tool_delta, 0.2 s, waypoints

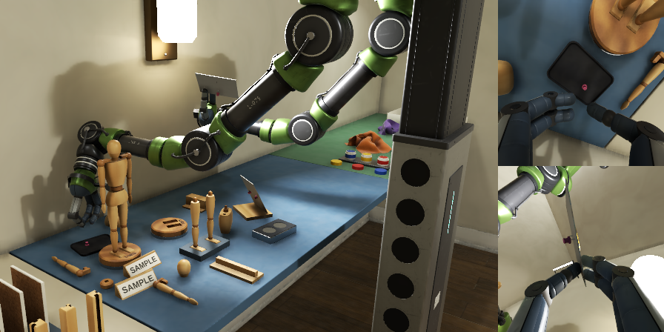R -126 209 1442, -1 -76 -65, 14 -65 75, 0, tips 0 -7 145, 12 7 146, -12 8 146. L -424 536 1177, -2 100 -8, -18 -8 -98, 14, tips 0 16 130, 12 -15 131, -12 -15 130. Base. Camera 594, 1 29 96, 100 -3 0

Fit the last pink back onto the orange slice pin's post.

R500501500t500504499i500497499m500495498 L498509516497500500499t500500500i500500500m500500500 B499500500
